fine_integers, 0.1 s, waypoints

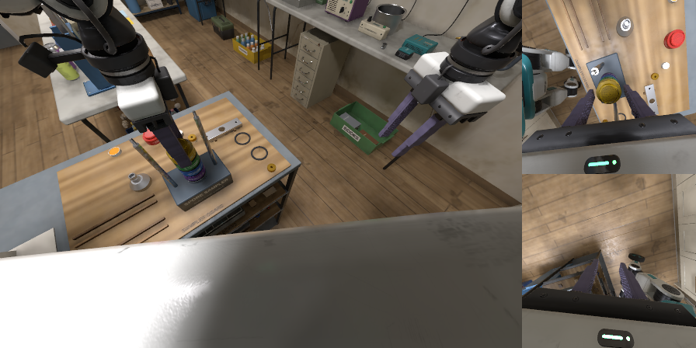R 378 -350 161, 0 0 -100, -100 -8 0, 50. L 393 147 181, 0 0 -100, 94 35 0, 70. Base. Head -6 60. Camera 136 -7 485, 49 -5 -87, -10 -99 0
37810,-34951,16136,23084,-21267,-22,5033,39345,14745,18071,-17939,-25732,-33,7040,0,0,0,-1012,10509

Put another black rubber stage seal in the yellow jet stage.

37800,-34927,16168,23047,-21245,26,5033,39312,14743,20337,-18040,-25672,-49,7040,0,2,2,-984,10438
